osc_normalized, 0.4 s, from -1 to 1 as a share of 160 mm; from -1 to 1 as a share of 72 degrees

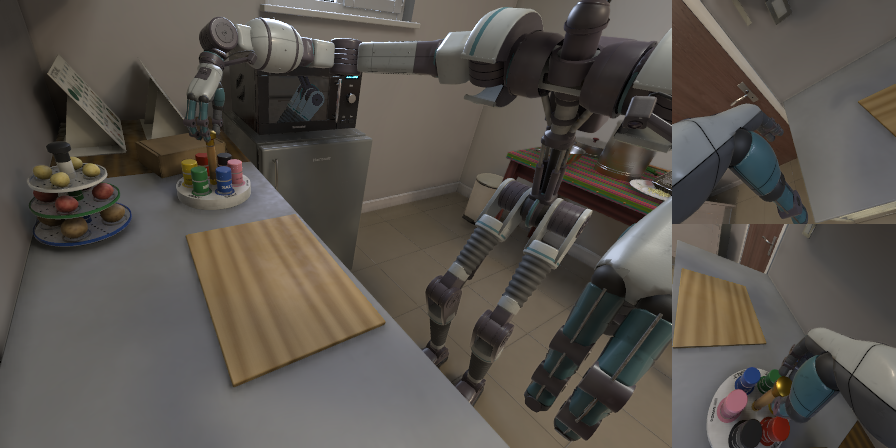R 723 -599 1011, 0 0 -100, 79 62 0, 39, tips 21 28 153, 30 87 155, 6 88 154. L 721 318 1080, 0 0 -100, -100 0 0, 119, tips 22 14 152, 30 -130 154, 6 -130 154. Base. Camera 1030 312 1311, -56 -63 -53, -78 61 10

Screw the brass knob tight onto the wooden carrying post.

[-0.001, -0.007, -0.005, 0.000, -0.001, 0.579, 0.37, 0.000, 0.000, 0.000, 0.000, 0.000, 0.000, 0.000, -0.006, 0.000, 0.000, 0.000, 0.000, 0.000, 0.000, 0.000, -1.00, 0.000, 0.000, 0.000, 0.000, 0.000, 0.000, 0.000, 0.000, 0.000, 0.000, 0.000, 0.000]
